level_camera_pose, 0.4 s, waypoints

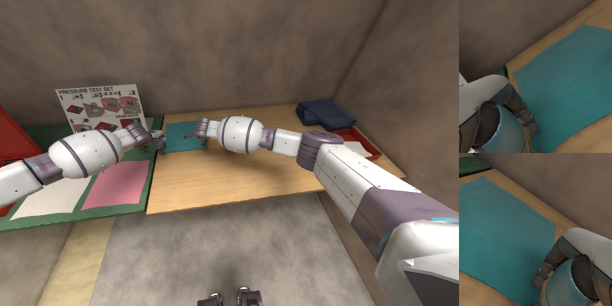R -145 677 630, 0 100 1, -13 -1 99, 14, tips 22 34 153, 23 82 155, 8 54 93. L -380 676 592, -1 100 1, 14 1 -99, 13, tips 22 -35 153, 23 -82 155, 9 -54 93. Base. Camera 700, 0 77 64, 100 0 0
R464669408500600501487499599014t500500500i500500500m500500500 L405669398499600501514501401013t500500500i500500500m500500500 B500500500

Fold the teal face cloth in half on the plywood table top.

R464670408500600500487500599005t499506500i501492500m500499500 L405670398500600500515500401004t499494500i500507500
